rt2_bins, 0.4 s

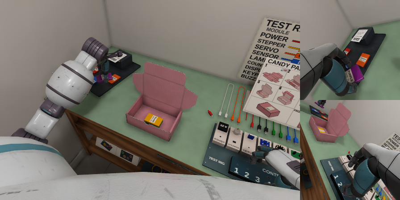R 598 -90 965, 17 13 -98, 58 79 21, 60, tips 21 18 153, 30 98 155, 5 98 154. L 571 721 948, 1 1 -100, -46 -89 -1, 49, tips 21 -24 153, 30 -93 154, 6 -93 154. Base. Camera 167 28 1558, 51 46 -72, 68 -74 1

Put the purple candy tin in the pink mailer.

0 128 128 128 128 128 128 126 128 128 128 128 128 128 128 128 128 130 56 128 129 128 82 182 128 128 128 128 128 128 128 128 128 128 128 128
